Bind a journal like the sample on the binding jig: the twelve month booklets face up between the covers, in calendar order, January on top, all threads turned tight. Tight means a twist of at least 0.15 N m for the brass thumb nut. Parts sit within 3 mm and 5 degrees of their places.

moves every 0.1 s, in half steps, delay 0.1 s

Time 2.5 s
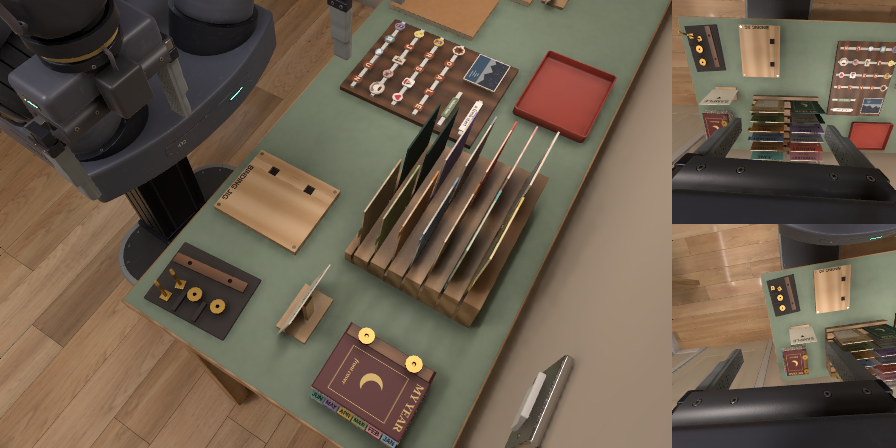C561 R450608327500600500559500581110e379553355 L509619383499600500559500581110e480554457

B490481430
B489481428
B490482432
B491483437
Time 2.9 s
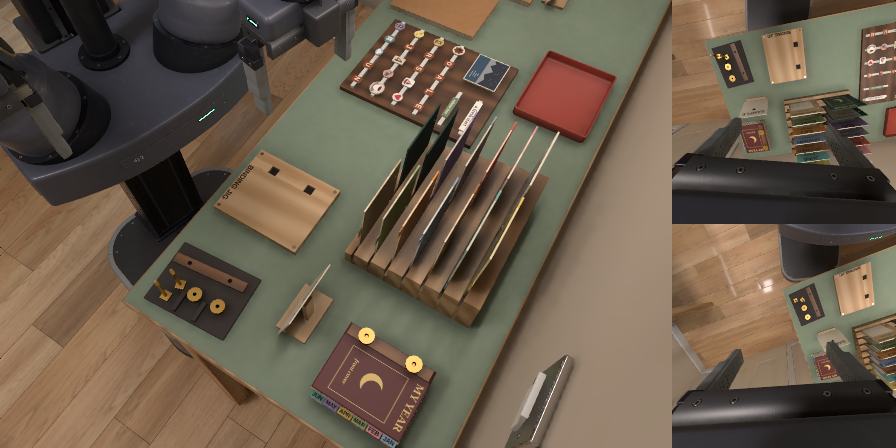C561 R420608317500600500574500567110e357553359 L488619359500600500574500567110e476554439

B493487451
B494490463
R503498504 B497495480
hold
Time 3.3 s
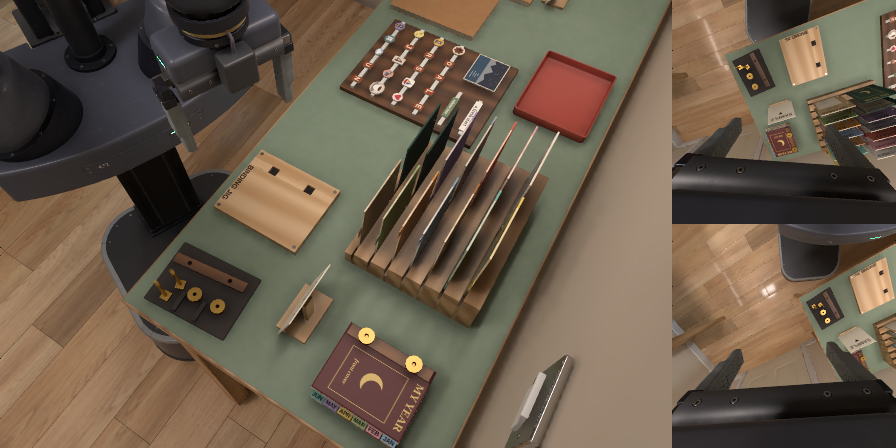C561 R399608314500600500582500557110e340553365 L472619347500600500582500557110e471554426

hold
hold
hold
R499502504500502500460 L501500504500502500460
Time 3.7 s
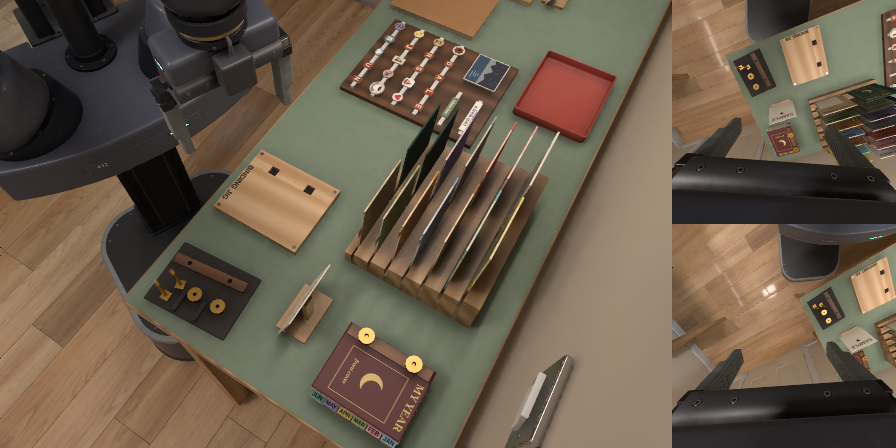C561 R399608314500600500582500557110e339553365 L473619347500600500582500557110e470554425

R512526510500508500460 L519506515500510500460
R526554519500516500460 L540514527500520500460
R536576528500522500460 L556518538500530500500
R541590533500528500460 L566522546500536500460
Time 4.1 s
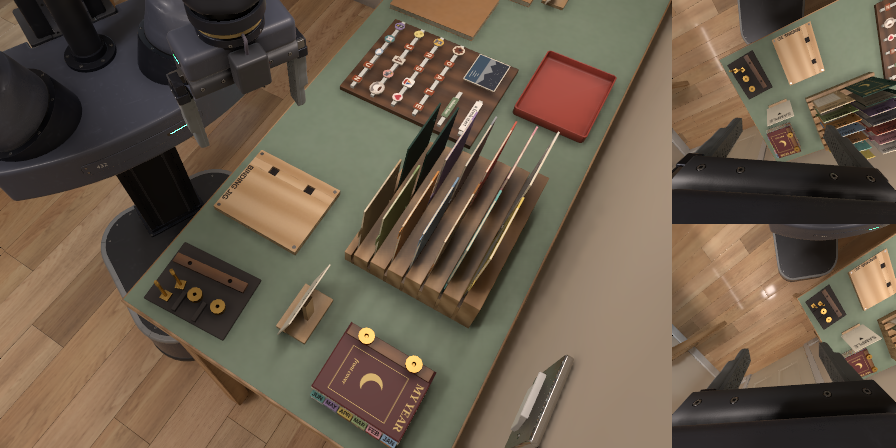C561 R402616316500600500587500550083e340553364 L478621350499600500588500548101e472554427

R543594532500530500460 L568524548500538500460
R543598532500530498460 L570526547500540498460
R545598532500530498500 L570526545500540498460
R543596532500530500500 L568524546500540500468
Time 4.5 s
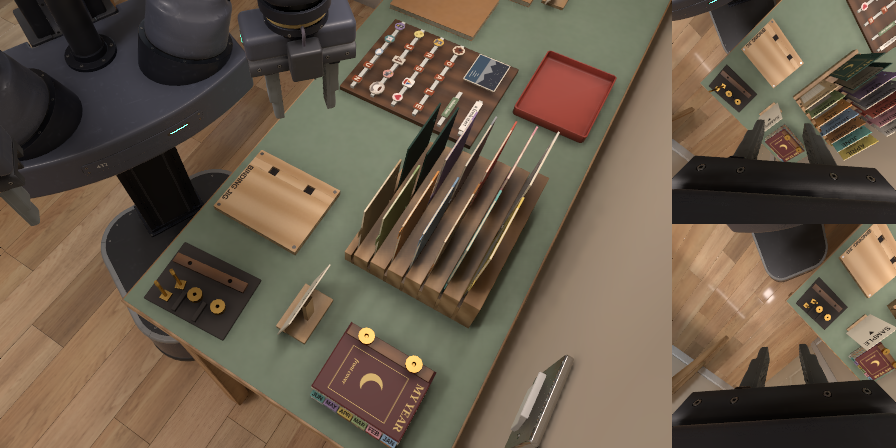C561 R411636323500600500595500531032e344554359 L492626359500600500598500522043e475554434

R543594532500530500500 L570524545500538500500
R543596532498530498500 L570524547500538500500
R543594530498530498500 L568524546500538500500
R543596532500530498500 L568524548500540498500
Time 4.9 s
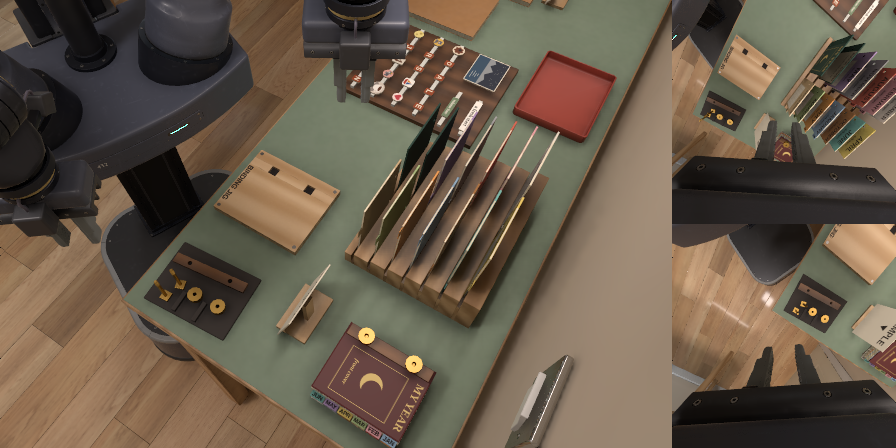C561 R421656329500600500600500509028e355556350 L507632369499600500600501495018e477555439

R543594530500530498500 L568524544500540498500
R541598533500530500500 L568524546500540498500
R540598529500528500500 L570524545500538500500
R533592524500524498500 L566522544500536500500
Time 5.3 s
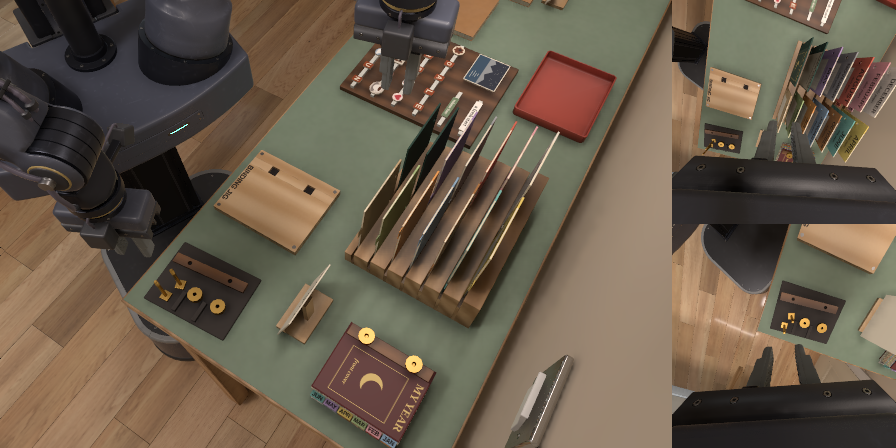C561 R430677336499600500599501488028e373561341 L522637378500600500594500467018e480556441

R520580517500516498500 L554518536500532500500
R508560509e549532482 L538514527500524498500
R500532502 L519506515500512498500
R498510500
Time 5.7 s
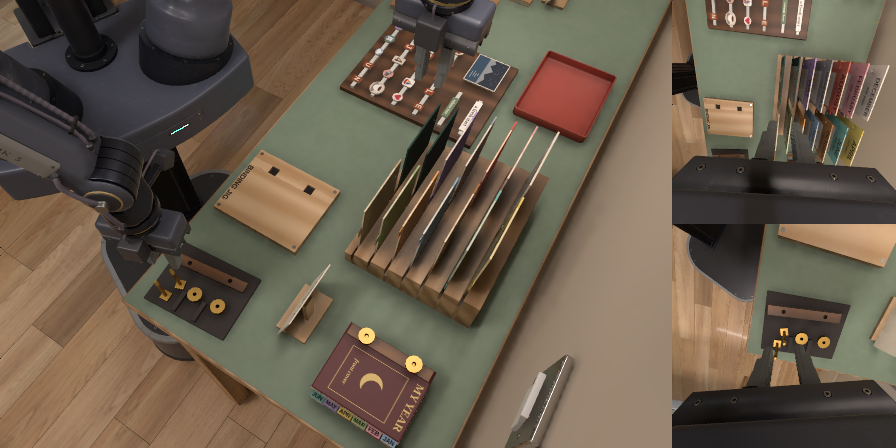C561 R434692339500600500598500479028e389568337 L533641385500600499586500449018e483557441

hold
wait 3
L496498501
R496498501 L494496501
hold
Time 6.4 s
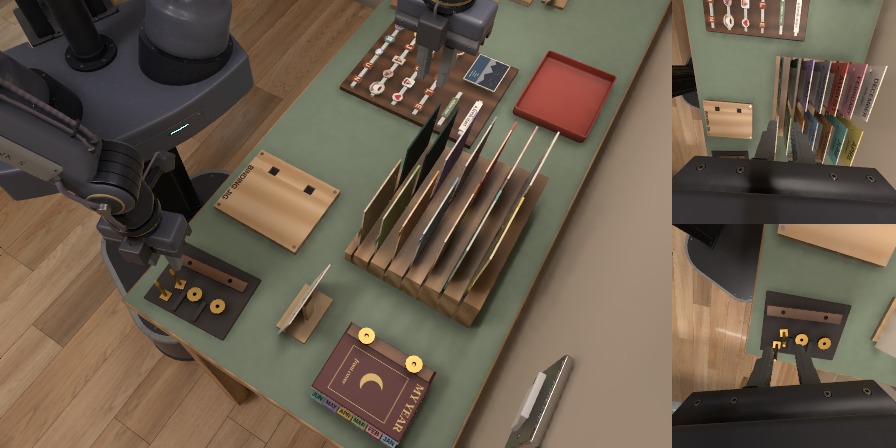C561 R434693338500600500598500479028e390569337 L533641385500600499586500448018e483557441

hold
hold
R498522500500496500500
R498544500500492500500
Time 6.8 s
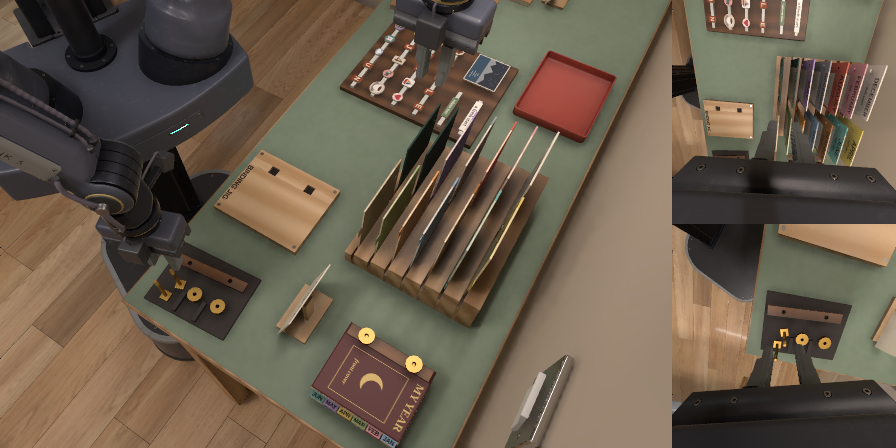C561 R434693338500600500598500479028e390569337 L532641385500600499586500448018e483557441

R500554500500490500500
R500546500500490500500
R498526502
hold
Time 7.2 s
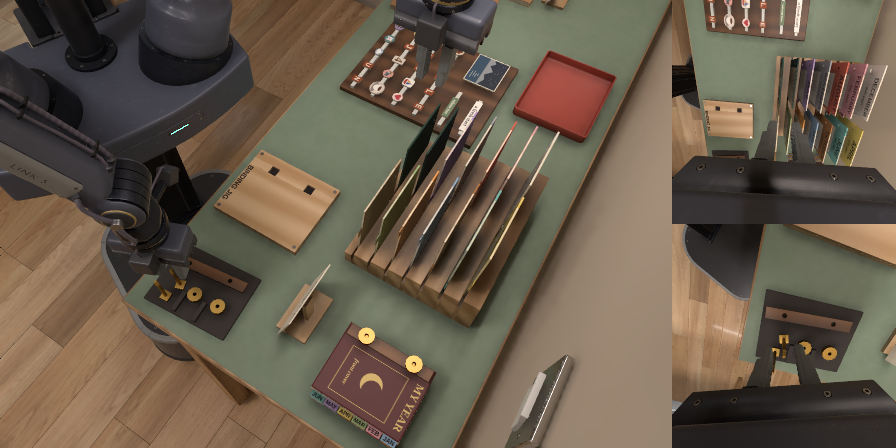C561 R434702338500600500599500485028e397575335 L533641385500600499586500448018e483557441

R498500500
R498500500500500498472
hold
hold
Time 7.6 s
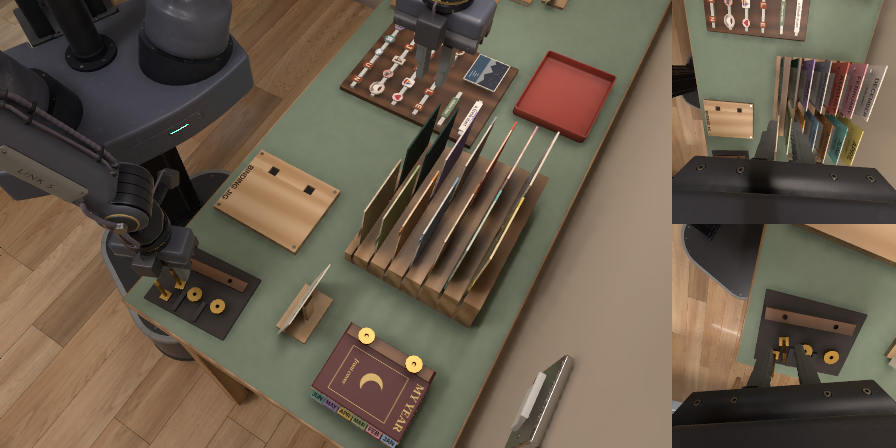C561 R434704338500600500599500486028e398575335 L532641385500600499586500448018e483557441

hold
hold
hold
hold
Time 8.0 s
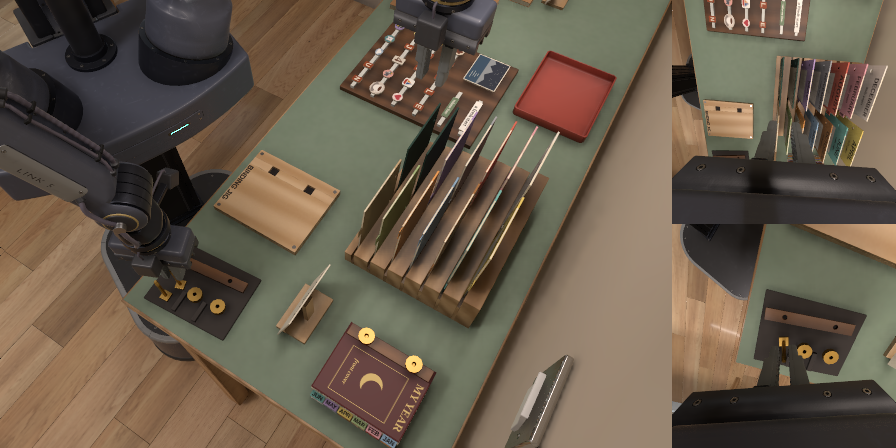C561 R434704338500600500599500486006e398575335 L532641385500600499586500448018e483557441

hold
R498494500
R503470504500496500500
R511450512500492500500
